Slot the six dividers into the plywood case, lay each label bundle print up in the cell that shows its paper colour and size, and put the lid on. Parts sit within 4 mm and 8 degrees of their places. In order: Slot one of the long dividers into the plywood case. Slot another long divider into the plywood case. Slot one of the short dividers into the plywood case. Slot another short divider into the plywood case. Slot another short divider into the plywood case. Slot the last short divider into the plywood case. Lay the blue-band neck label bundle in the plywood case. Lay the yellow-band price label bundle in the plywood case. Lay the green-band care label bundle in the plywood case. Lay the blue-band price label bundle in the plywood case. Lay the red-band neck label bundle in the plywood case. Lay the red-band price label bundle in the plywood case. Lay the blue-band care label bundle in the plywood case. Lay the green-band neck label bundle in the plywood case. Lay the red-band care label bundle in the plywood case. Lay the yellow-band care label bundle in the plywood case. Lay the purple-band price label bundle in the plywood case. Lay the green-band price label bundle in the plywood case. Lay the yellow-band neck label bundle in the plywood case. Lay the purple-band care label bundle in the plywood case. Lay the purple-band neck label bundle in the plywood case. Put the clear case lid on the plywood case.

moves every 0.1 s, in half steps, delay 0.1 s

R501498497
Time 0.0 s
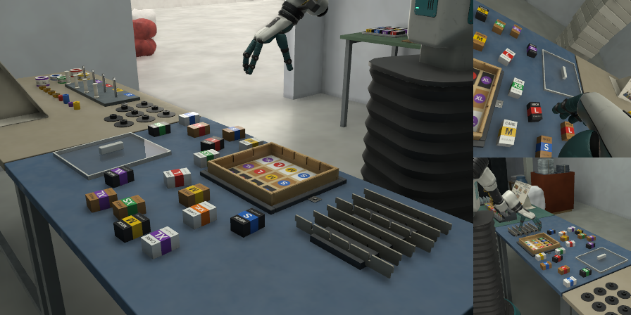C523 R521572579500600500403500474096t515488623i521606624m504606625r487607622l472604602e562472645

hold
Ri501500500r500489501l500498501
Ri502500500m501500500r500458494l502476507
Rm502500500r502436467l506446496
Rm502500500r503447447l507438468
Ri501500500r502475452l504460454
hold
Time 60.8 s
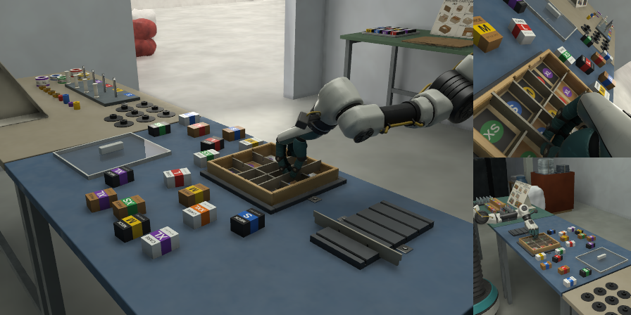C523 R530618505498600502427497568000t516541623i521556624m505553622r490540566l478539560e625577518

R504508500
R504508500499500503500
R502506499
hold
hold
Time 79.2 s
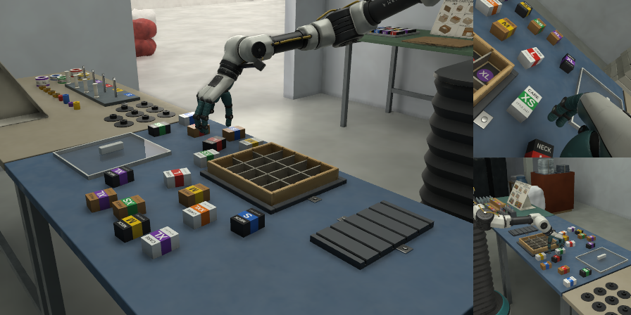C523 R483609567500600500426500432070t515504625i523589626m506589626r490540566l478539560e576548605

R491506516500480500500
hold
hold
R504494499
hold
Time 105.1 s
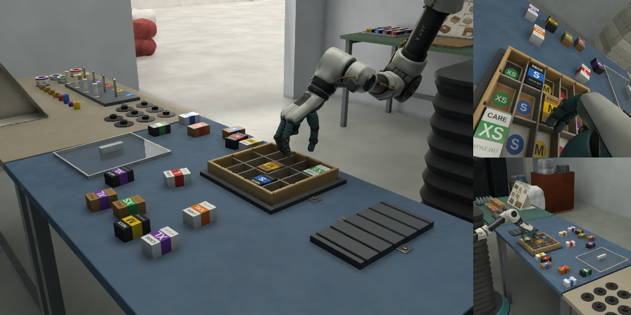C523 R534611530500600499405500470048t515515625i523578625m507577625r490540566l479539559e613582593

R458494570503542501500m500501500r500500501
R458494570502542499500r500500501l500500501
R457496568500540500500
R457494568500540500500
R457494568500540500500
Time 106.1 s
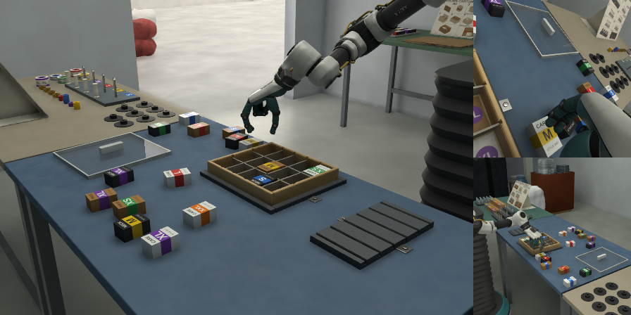C523 R513610566500600499408500538048t515515625i524578625m507578625r490540566l479539560e592553615

R458494570502542499500
R458494570500542500500
R456494570500540500500
R456494570500540500500
R459496567502540499500
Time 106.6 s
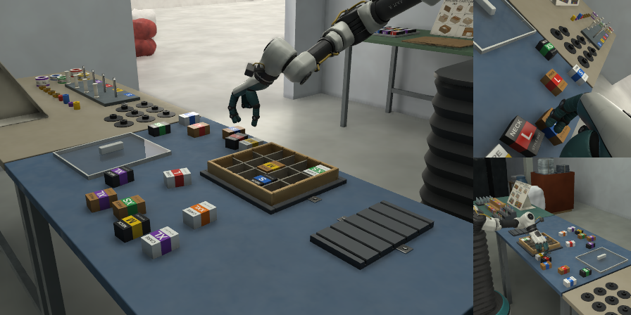C523 R502609584500600499427501568048t515515625i524578625m507578625r490540566l479539560e586549614

R462500564503536501500
R468506555503530501500
R479506536
R494502511501506502500
hold
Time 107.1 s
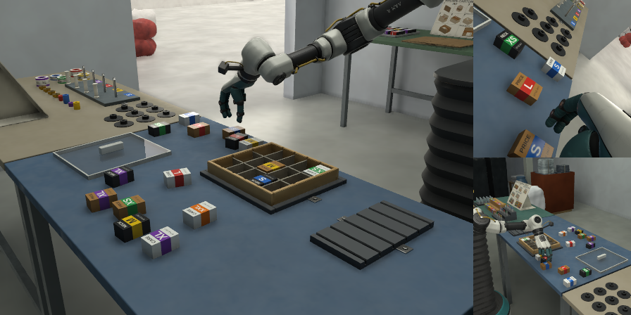C523 R495611595500600500442500582048t515515625i524578625m507578625r490540566l479539560e584554608

hold
hold
R502496499
R502500499
R502518499
R503538501
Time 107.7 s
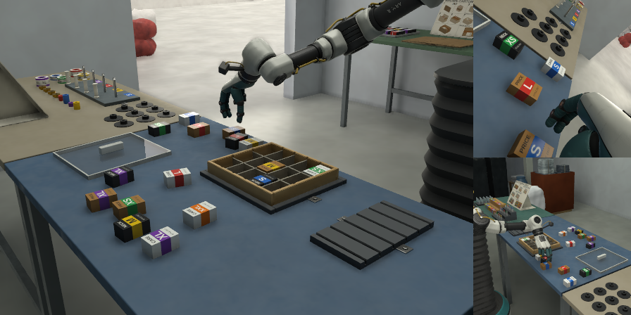C523 R495611595499600500442500582048t515515625i524578625m507578625r490540566l479539560e585555608

R503546501
R502540499
R503524497500500500500
hold
hold
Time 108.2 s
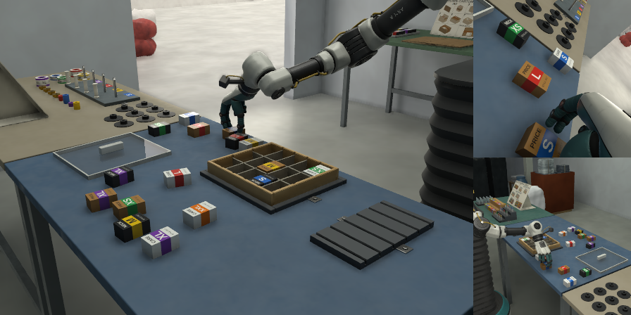C523 R495620595500600500442500582048t515515625i524578625m507578625r490540566l479539560e587562603

hold
hold
hold
R500494500
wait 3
Rt500506500i500495500m500495500
hold
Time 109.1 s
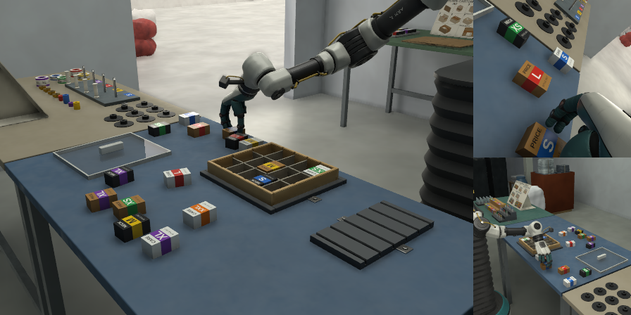C523 R495620595500600500442500582048t515515625i524578625m507578625r490540566l479539560e587562603

Ri500495500m500495500
Rt500505500i500495500m500495500
Rt500505500i500495500m500495500
Rt500500499i500495500m500498500
Rt500505498i500498499m500498499
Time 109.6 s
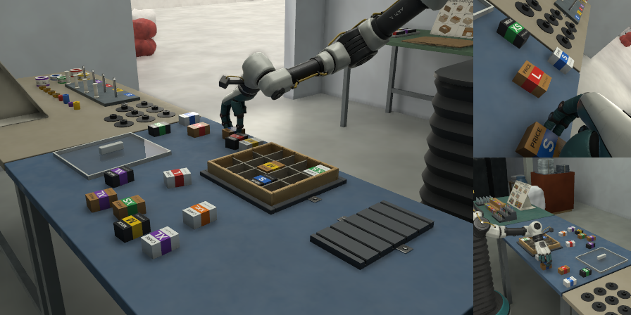C523 R495620595500600500442500582035t515521625i524571626m507571626r490540566l479539560e587562603

Rt501512497i500496499m499496498r500500497l500500498
Rt501518497i499495499m499494498l501500497
R502496499t501516497i499494499r500500497
R502476499t501514497i499493498m500493498r500500497l501501497
R503442497i499492498r500500497
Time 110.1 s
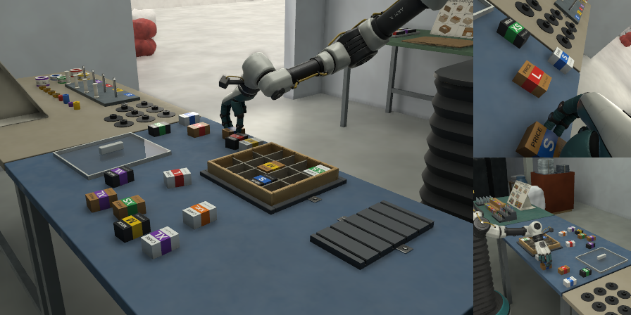C523 R495620595500600500442500582033t515523624i524572626m506571625r490540563l479539557e587562603

R510422477l500500498
R523428442r500500497l500500498
R536452409499498498500
R540476391r500501497l500501498
R541492384
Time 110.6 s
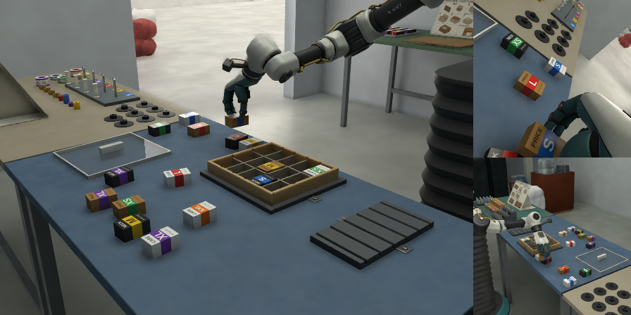C523 R500606583500600500442500581033t515523624i523571625m506571625r490540559l479540554e585561603

R541498384502498499500
R543498383r499501499l500501498
R544498385500498500500
R543498387500498500500
R543498387r500501499
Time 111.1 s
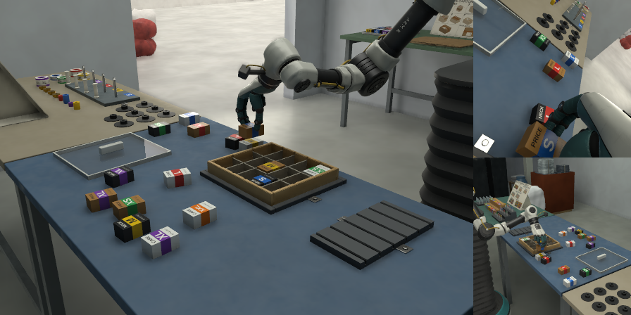C523 R510606555500600500441500580033t515523624i523571625m506571625r490541557l478541551e592582572

R542498386500498500500
R543498387500498500500
R542498386500496500500
R543498387
R539502395
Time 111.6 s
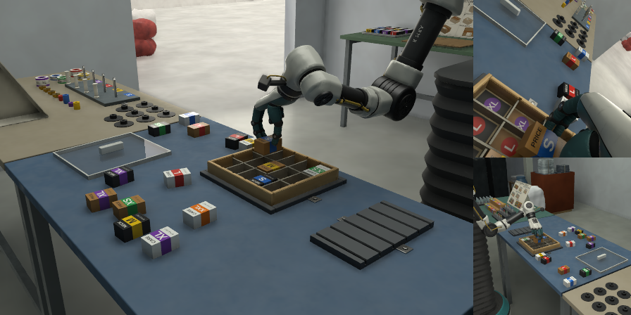C523 R519606529500600501439499579033t515523624i523571625m506571625r490542556l478542551e599586547

R536508409
R525510437
R514506469
R505500492
R503496501498498501500
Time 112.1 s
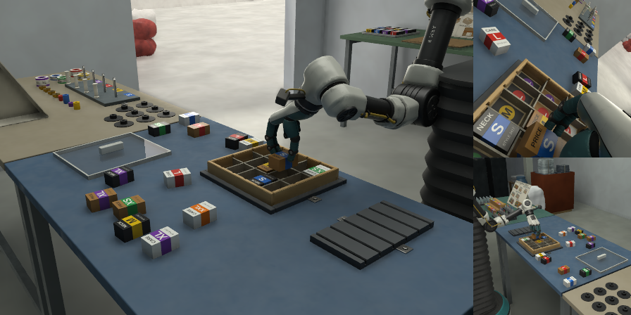C523 R526608510500600501439499579033t515523624i523571625m506571625r490542556l478542551e607585529

hold
hold
hold
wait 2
R503498501
hold
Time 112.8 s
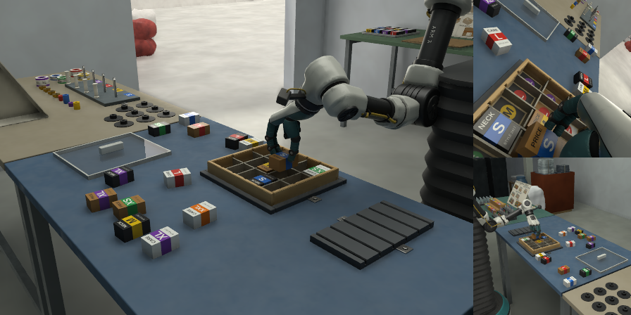C523 R526608510500600500438500578033t515523624i523571625m506571625r490542556l478542551e607585529

hold
hold
R506498498502500499500
R507502497
R506516498503500501500
R504528500
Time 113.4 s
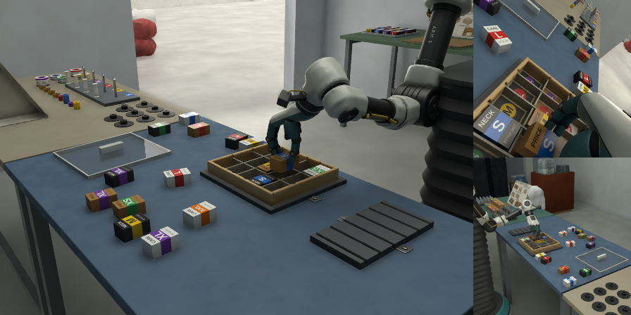C523 R526610510500600501438499578033t515523624i523571625m506571625r490542556l478542551e608585529

R504532500
R502524499
R502514499
hold
hold
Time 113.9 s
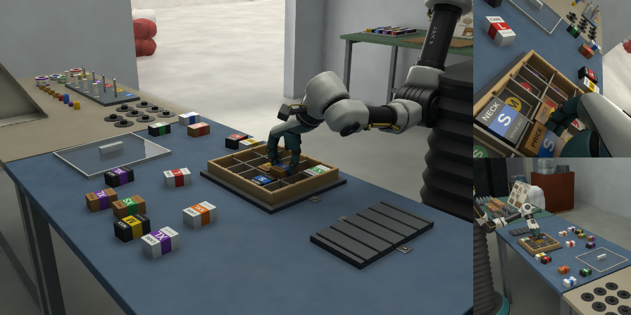C523 R526616510500600502438499578033t515523624i523571625m506571625r490542556l478542551e609586530

hold
R502494499t500507499i500496499m500496499
R502492499t499500500i500499500m500499500
R502488499t500498500i500502500m500502500
R502486499500498500500t500496500i500505500m500505500
R502482499500488500500t500490500i500511500m500511500r500499502l500499501
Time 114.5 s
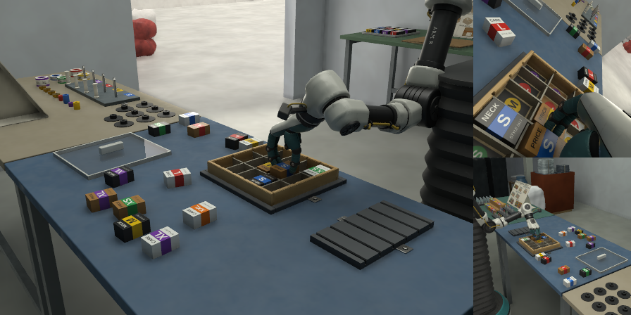C523 R526614510500600501438499578038t515520624i523573625m506573625r490542556l478542551e609586530

R502478499500476500500t500483500i500517500m500517500r500497503l501497503
R503480501500468500500t500486500i500513500r500499506l501498505
R503482501500464500500m500508500r500499504
R503484501500462500500r500500503l500500503
R503484501500462500500r500500502l500501503
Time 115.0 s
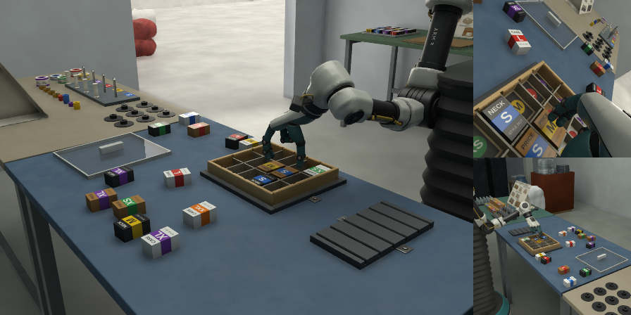C523 R526610510500600501419499559070t515504624i524589625m506590626r490540562l479539556e612588534

R503484501498462501500r500500502l500500504
R501484502498464501500r500500502l500500502
R500484500500464500500r500500502l500500501
R498486501500464500500r500500502l500500501
R495484504500466500500
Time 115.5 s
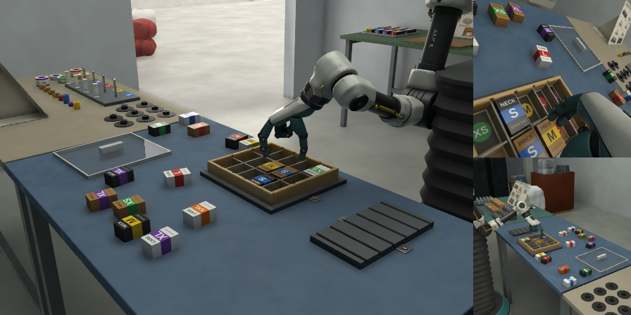C523 R526607511500600501405499531070t515504624i524589625m506590626r490540565l478539559e613590540

R492484507500472500500
R494488507500484500500
hold
hold
R504496499500500500500
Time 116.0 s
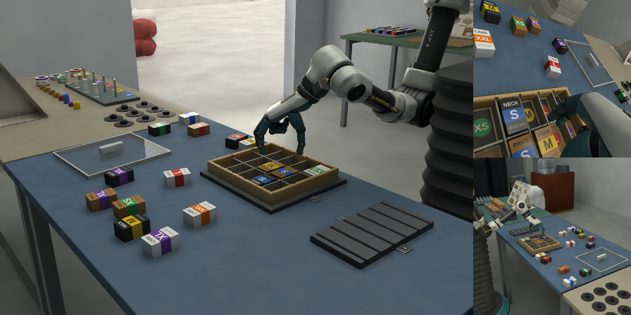C523 R524605512500600501402500518070t515504624i524589625m506590626r490540566l478539560e611590545

hold
B499499500
B498497502
B496494504
B493490505
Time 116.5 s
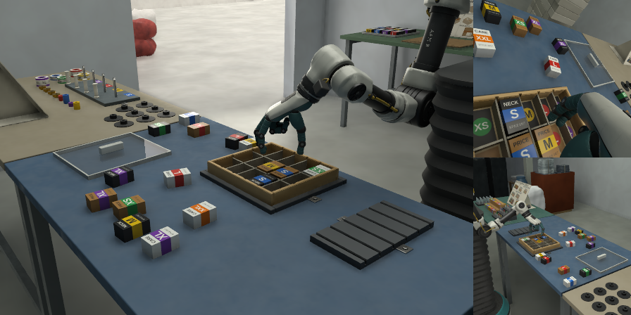C523 R524605512500600501402500518070t515504624i524589625m506590626r490540566l478539560e611590546

B491486507
B489482509
B487479510
B485476512
B483474514
